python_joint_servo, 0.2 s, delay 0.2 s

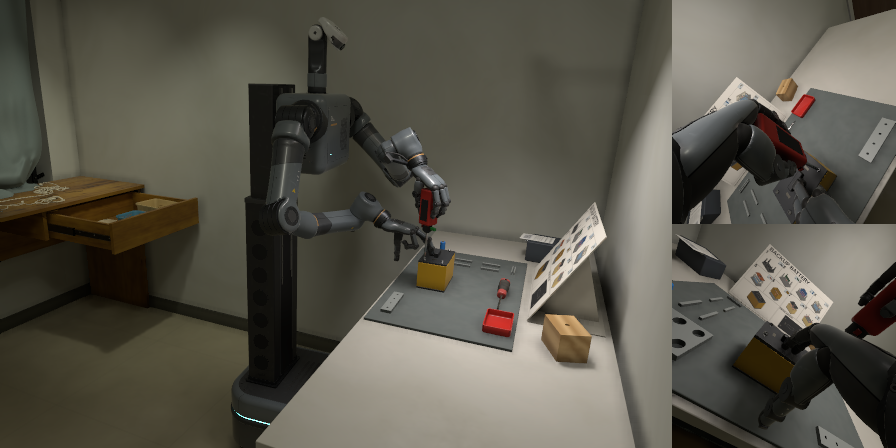R joints 3 39 -67 118 -42 -72 88, 415 -66 90, 35 -1 -94, 93 -7 35, 96, tips 17 -13 122, 29 101 125, 6 107 124, -13 40 66. L joints 43 13 -60 114 15 -93 54, 457 -135 251, 2 0 -100, -89 46 -2, 36, tips 13 -21 123, 26 -72 125, 6 -74 125, -14 -67 121. Torso joints 691. Base. Camera 654 -1564 613, -31 91 -28, 94 33 3
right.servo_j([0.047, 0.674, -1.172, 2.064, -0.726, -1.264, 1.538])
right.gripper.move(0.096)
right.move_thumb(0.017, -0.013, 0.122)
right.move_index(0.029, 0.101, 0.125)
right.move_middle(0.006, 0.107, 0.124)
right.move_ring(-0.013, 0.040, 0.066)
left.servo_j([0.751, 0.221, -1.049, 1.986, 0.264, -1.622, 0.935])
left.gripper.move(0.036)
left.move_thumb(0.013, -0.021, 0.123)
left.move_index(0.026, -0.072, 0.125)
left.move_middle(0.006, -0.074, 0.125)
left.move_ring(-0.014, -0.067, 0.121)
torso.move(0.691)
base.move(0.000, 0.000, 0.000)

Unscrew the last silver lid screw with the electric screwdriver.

right.servo_j([0.050, 0.670, -1.169, 2.054, -0.667, -1.259, 1.517])
right.gripper.move(0.085)
right.move_index(0.028, 0.091, 0.127)
right.move_middle(0.006, 0.094, 0.126)
left.servo_j([0.754, 0.219, -1.043, 1.983, 0.271, -1.626, 0.932])
left.gripper.move(0.021)
left.move_thumb(0.019, -0.054, 0.112)
left.move_index(0.024, -0.052, 0.120)
left.move_middle(0.006, -0.062, 0.121)
left.move_ring(-0.015, -0.067, 0.121)
torso.move(0.690)
